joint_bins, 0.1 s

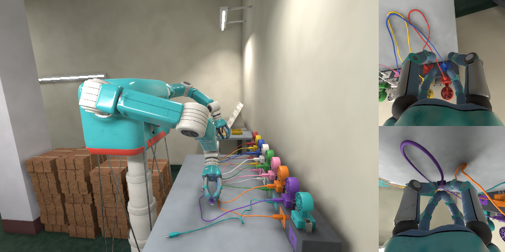R joints 79 9 -108 78 77 -99 122, 386 -145 41, 7 -70 -71, 84 -34 43, 6, tips 0 -16 120, 15 0 121, 0 4 115, -5 0 115. L joints 44 92 -66 119 70 -48 -10, 411 426 134, 34 -6 -94, -51 82 -24, 35, tips 0 24 123, 24 0 123, 0 -24 123, -24 0 123. Torso joints 517. Base. Camera 466 -827 465, -22 96 -19, 97 22 -5

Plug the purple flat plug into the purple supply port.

129 128 128 128 128 128 128 0 128 128 128 128 128 128 128 128 128 128 128 128 128 128 128 128 128 128 128 71 128 128 128 128 128 128 128 128 128 128 128 128 128 128 128 128
